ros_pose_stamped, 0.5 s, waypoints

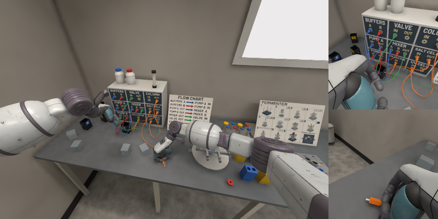R 608 -24 797, -24 -4 -97, -14 99 -1, 0, tips 24 49 131, 29 62 134, 8 54 88. L 676 213 1086, -1 -51 -86, -89 -38 23, 6, tips 24 -39 133, 26 -78 135, 8 -54 92. Base. Camera 151 -6 1537, 82 -6 -58, -7 -100 0
right_pose: {position: {x: 0.6083, y: -0.0236, z: 0.7965}, orientation: {x: 0.071, y: -0.990, z: 0.012, w: 0.121}}
right_gripper: {position: 0.0000}
right_thumb: {thumb_x: 0.0245, thumb_y: 0.0485, thumb_z: 0.1311}
right_index: {index_x: 0.0286, index_y: 0.0624, index_z: 0.1339}
right_middle: {middle_x: 0.0084, middle_y: 0.0544, middle_z: 0.0885}
left_pose: {position: {x: 0.6756, y: 0.2132, z: 1.0864}, orientation: {x: 0.820, y: -0.508, z: 0.135, w: 0.225}}
left_gripper: {position: 0.0064}
left_thumb: {thumb_x: 0.0240, thumb_y: -0.0392, thumb_z: 0.1333}
left_index: {index_x: 0.0262, index_y: -0.0779, index_z: 0.1351}
left_middle: {middle_x: 0.0085, middle_y: -0.0541, middle_z: 0.0924}
base: {forward: 0.0000, left: 0.0000, turn_left: 0.000}

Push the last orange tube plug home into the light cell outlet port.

right_pose: {position: {x: 0.6083, y: -0.0233, z: 0.8259}, orientation: {x: 0.072, y: -0.990, z: 0.012, w: 0.121}}
right_thumb: {thumb_x: 0.0267, thumb_y: 0.0638, thumb_z: 0.1239}
right_index: {index_x: 0.0319, index_y: 0.0472, index_z: 0.1248}
right_middle: {middle_x: 0.0085, middle_y: 0.0545, middle_z: 0.0806}
left_pose: {position: {x: 0.6763, y: 0.2136, z: 1.0864}, orientation: {x: 0.820, y: -0.508, z: 0.135, w: 0.225}}
left_gripper: {position: 0.0067}
left_thumb: {thumb_x: 0.0240, thumb_y: -0.0388, thumb_z: 0.1333}
left_index: {index_x: 0.0262, index_y: -0.0777, index_z: 0.1351}
left_middle: {middle_x: 0.0087, middle_y: -0.0535, middle_z: 0.0918}
